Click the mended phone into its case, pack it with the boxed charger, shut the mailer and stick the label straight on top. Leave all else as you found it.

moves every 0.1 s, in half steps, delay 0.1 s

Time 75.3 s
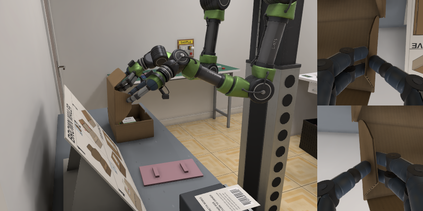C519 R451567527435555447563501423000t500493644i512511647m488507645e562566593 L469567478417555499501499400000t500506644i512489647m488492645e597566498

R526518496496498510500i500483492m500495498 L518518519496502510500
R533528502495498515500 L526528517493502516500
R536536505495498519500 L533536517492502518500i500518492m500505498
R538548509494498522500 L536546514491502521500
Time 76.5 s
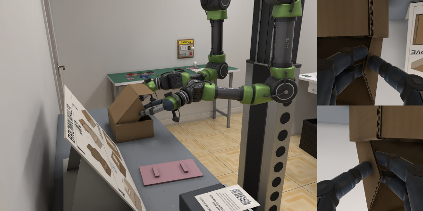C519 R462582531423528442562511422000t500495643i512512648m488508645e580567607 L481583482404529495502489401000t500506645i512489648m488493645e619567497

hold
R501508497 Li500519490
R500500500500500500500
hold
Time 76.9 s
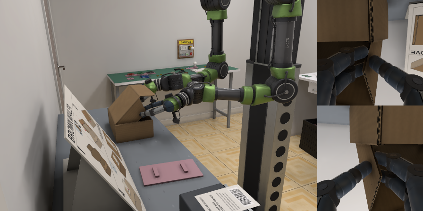C519 R463583531423527442562511422000t500495644i512511648m488508645e580567608 L481584482404528494502488401000t500506645i512489648m488493645e619567497

hold
hold
Li500520490m500504499
R502500499500500500500
Rt500509496i500479488
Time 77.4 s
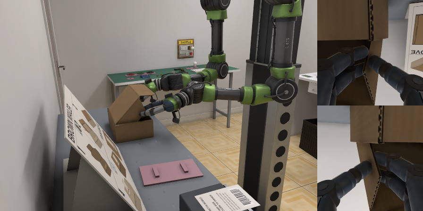C519 R462582531423527442562510422000t500495644i512511648m488508646e580567608 L480583482404528494502489401000t500506645i512489648m488493645e619567497

R502500499
hold
Rt500507497i500484492m500496498
Rt500503499i500495498m500499499
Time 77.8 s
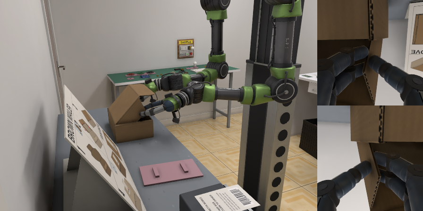C519 R462582531422526443561510422000t500494644i512510647m488508646e580567608 L480583482404528494502489401000t500506645i512489648m488493645e619567497

Rt500499500i500501500m500501500 Lt500489495i500520488
Rt500498500i500502500m500502500
Rt500497500i500503500m500503500
Rt500496500i500504500m500505500
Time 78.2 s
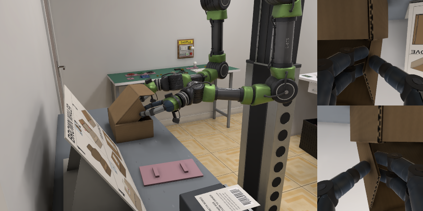C519 R463582531423526442562510422003t500491645i512513648m488510646e580567608 L480583482404528494502489401000t500506645i512490647m488493645e619567497

Rt500492500i500504499
Rt500491501i500502499m500504501
Rt500494501
Rt500498501
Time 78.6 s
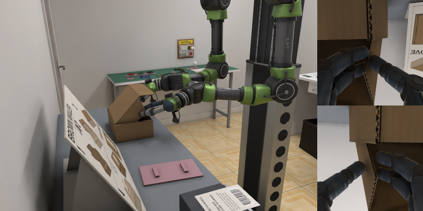C519 R463582531423527442562510422014t500483645i512516647m488514646e580567608 L480583482404528494502489401000t500506645i512490647m488493645e619567497

Rt500501500
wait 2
R511502506504498499500
R522506513t500496500i500504500m500505500
R536502526503498497500t500487500i500512500m500513500
R542496541t500480500i500520500m500521500
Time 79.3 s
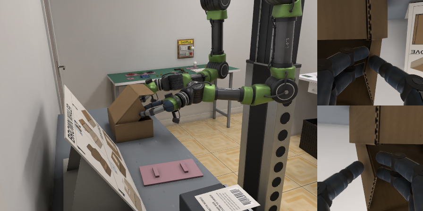C519 R464583532423528442562511423016t500483645i512517647m488516647e581567609 L480583482404528495502489401000t500506645i512490647m488493646e619567497

R530490565t500475500i500525500m500526500
R511486586t500474500i500527500m500527500
R493482591502498499500t500479500i500522500m500522500
R487480581504496499500i500513499
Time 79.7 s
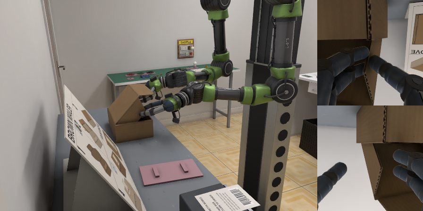C519 R469582541424529442563511423069t500456646i512542647m488542647e589565615 L480583482404528495502489401000t500506645i512490646m488493646e619567497

R484474558509492494500m500506499
R486466536514488492500
R486460519518484491500
R487458510519480488500
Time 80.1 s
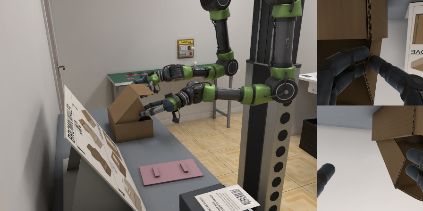C519 R466577553428535440567513427094t500444646i512555646m488555647e595564612 L480583482404528494502489401000t500506645i512490646m488493646e619567497

R485458506521478487500
R486456503522476485500
R484452498526472483500
R484448493531466481500
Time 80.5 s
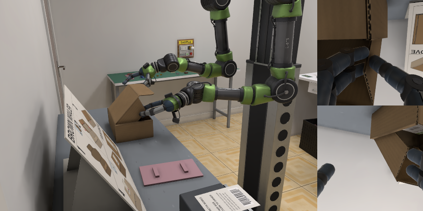C519 R464570554440548436577515438094t500444646i512555646m488556646e588566607 L480583482404528494502489401000t500506645i512490646m488493646e619567497

R484446483538458476500
R484444472545452471500 Lt500490496m500503499
R488448455548448470500
R490456444549446467500
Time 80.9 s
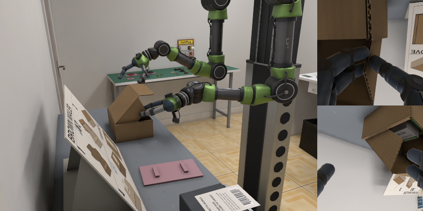C519 R461563551460566437590515458094t500444646i512555646m488556646e573567601 L480583482404528494502489401000t500506645i512490646m488493646e619567497

R497468428551446467500
R500478414551446467500
R507490398551446467500
R510500386551446467500
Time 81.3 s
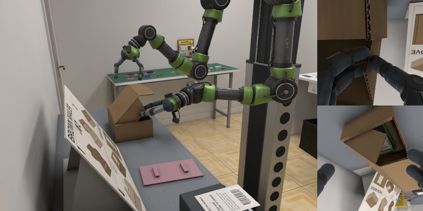C519 R461558538497590456600502496094t500444646i512555646m488556646e540560586 L480583482404528494502489401000t500506645i512490646m488493646e619567497

R517512375549448467500
R521522369546450471500
R523526381540458475500
R522528403529468482500
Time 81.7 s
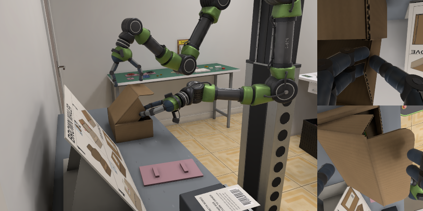C519 R464560517524596488595479524094t500444646i512555646m488556646e526548567 L480583482404528494502489401000t500506645i512490646m488493646e620567497

R519530439519480488500
R516532470 Lt500492497i500514493m500502499
R513532490 Lt500497499i500505498m500501500
R511528500 Lt500501500i500499500m500499500
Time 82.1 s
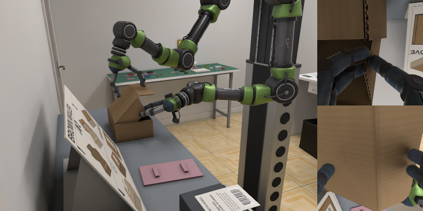C519 R467566506532595502590469532094t500444646i512555646m488556646e526544561 L480583482404528495502489401000t500507645i512490646m488492646e620567497

R508518503500500500500 Lt500502500i500498500m500498500
Lt500503500i500497500m500496500
Lt500504500i500496500m500495500
Lt500508500i500495500m500495500
